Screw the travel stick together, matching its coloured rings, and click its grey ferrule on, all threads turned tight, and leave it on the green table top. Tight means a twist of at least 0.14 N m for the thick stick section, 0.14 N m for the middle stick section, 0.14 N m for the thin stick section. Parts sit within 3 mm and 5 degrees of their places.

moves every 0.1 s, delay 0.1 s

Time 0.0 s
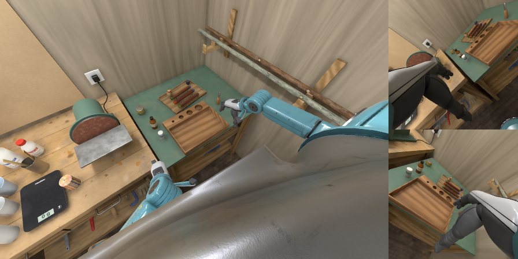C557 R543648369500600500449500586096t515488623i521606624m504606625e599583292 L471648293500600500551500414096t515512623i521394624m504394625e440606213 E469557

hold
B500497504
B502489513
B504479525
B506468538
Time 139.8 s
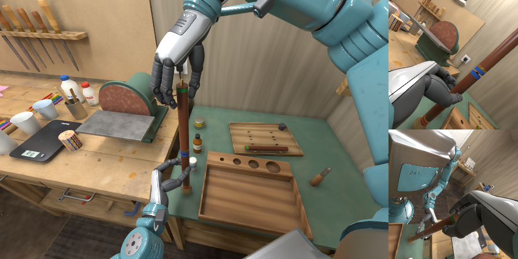C544 R494538315498600500427499432034t515522625i521571625m504571626e575514320 L492599315574508567567500426019t514472624i520439626m504438625e424608214 E478544

R500501501
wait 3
R501500501500501500500t500505500i500495500m501494500
R502500501500502500500 Lt500461483i499529486m501514493
R502500501500502500500t500505500i500495500m500494500
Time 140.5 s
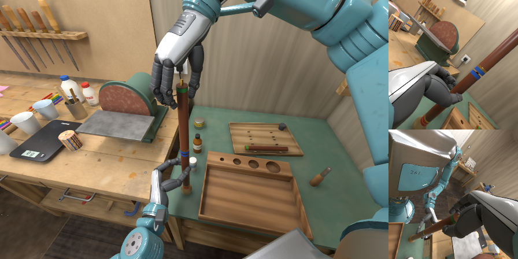C544 R494538315498600500426499433032t515523625i521570625m504570626e575514320 L492599315574508567567500426019t514472624i520439626m504438625e424608214 E478544

Rt500505500i500495500m500494500
R500500500500501500500t500505500i500495500m500494500 Li497528487
Rt499500500i500495500m500494500
R500500500500501500500t500501500i500499500m500499500
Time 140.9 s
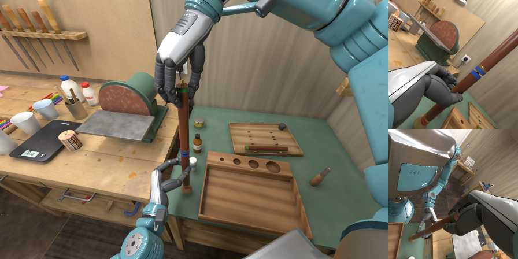C544 R494538315498600500424499435019t515529625i521563626m504561626e576514320 L492600315574508567567500426019t515473624i523439626m505438625e424608214 E478544

R500500501500502500500t501510497i500495498m500498498
R500500501500504500500t502519494i500491496m500496497
R500500500500509500500t502523493i500488496m500493497
R500500500499519500500t502521493i499488496
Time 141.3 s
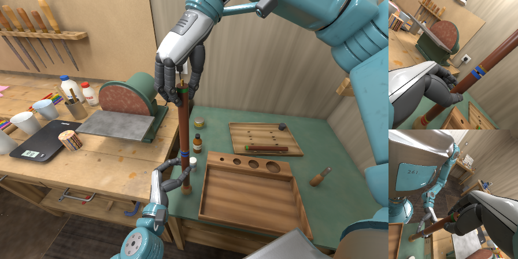C544 R494538315498600501421499438016t515530624i521562625m504560625e578514319 L492600315574508567567500426019t515473624i523439626m505438625e424608214 E478544

R500500500499529500500i499487496e522491489
R499500501500540500500
R499500501500548500500
R499500500499551500500
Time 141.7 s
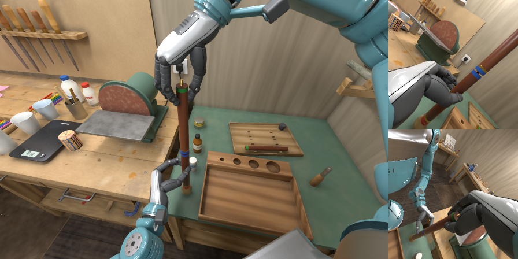C544 R494538316499600501404499473015t515531624i522562625m504560625e585511315 L491600315574508567567500426019t515473624i523439626m505438625e424608214 E478544

R500500500499552501500e509475483
R499500501499552501500
R499500501499552501500
R499500501499553501500e476463487
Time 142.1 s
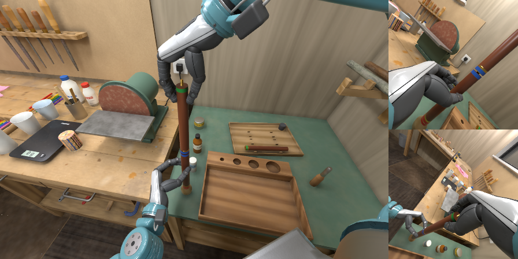C544 R494538316499600501411499546015t515531624i522561625m504560625e588501309 L491600315574508567567500426019t515472624i523439626m505438625e424608214 E478544

R500500501499553501500
R500500501499553500500e460463485
R500500501499553500500
R499500501499552500500e452473484
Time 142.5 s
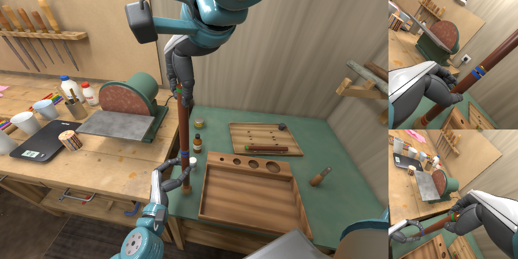C544 R494538316499600500478499597015t515531624i522561625m504560625e571482302 L492600316574508567567500426019t515473624i523439626m505438625e424608214 E478544

R500500501499552501500
R500500501499552501500
R500500501499552500500e456491488
R500500501499552500500
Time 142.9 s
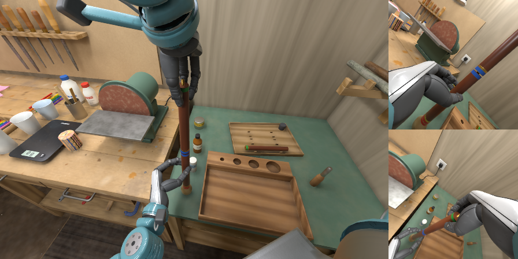C544 R494538316498600500552501586015t515531624i522561625m504560625e551476296 L492599315574508567567500426019t515473624i523439626m505438625e424608214 E478544

R500500500500550500500 Lt500460482
R501500500500541500500
R501500500500530500500
R500500500500516500500
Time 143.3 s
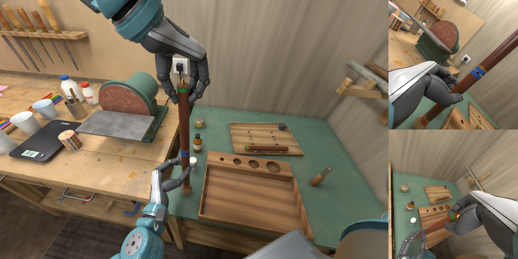C544 R495537316498600501593501536015t515531624i522562625m504560625e540477295 L492599315574508567567500426019t516473624i523439626m505438625e424608214 E478544

hold
hold
hold
R500500501499498500500t502510497i499493498m500496499
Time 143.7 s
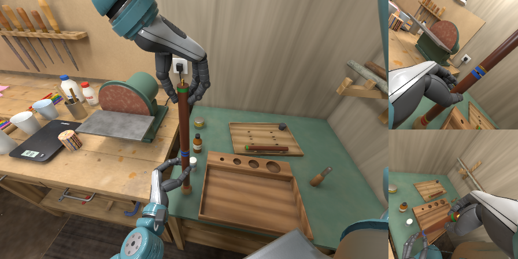C544 R495538316498600501596501527015t515531624i522562625m504560625e539477295 L492599315574508567567500426019t516473624i523439626m505438625e424608214 E478544

R500500501499497500500t499500500i500499500m500499500
R500500500500495500500t500499500i500501500m500501500
R500500500501491500500t500499500i500502500m500502500
R500500500500482500500t500499500i500502500m500503500e509495498
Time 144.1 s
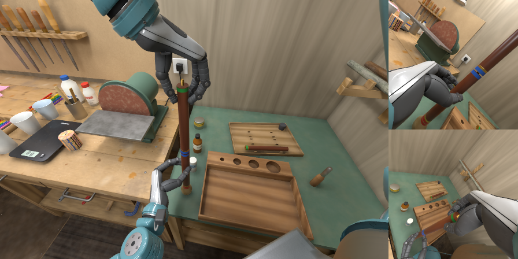C544 R495537316499600500594501533018t515529625i522563626m503561626e540477295 L492599315574508567567500426019t516473624i523439626m505438625e424608214 E478544

R500500501500472500500t500498500i500503500m500503500
R500500501500459500500t500492500i500507500m500509500
R500500501500449500500t500493500
R499500500501443500500t500496500m501506500e545505509
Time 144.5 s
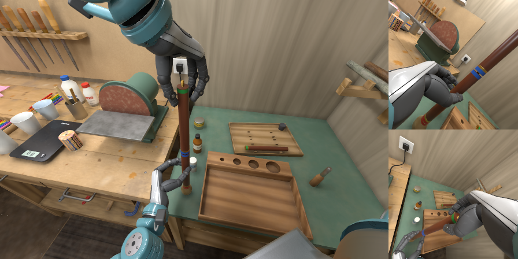C544 R494538316499600500560501580032t515522625i522569626m503570626e551476297 L492600315574508567567500426019t516473624i523439626m505438625e424608214 E478544

R499500500501442500500
R499500499501442500500t500501500e552519514
R500500500500442500500
R500500500500442500500
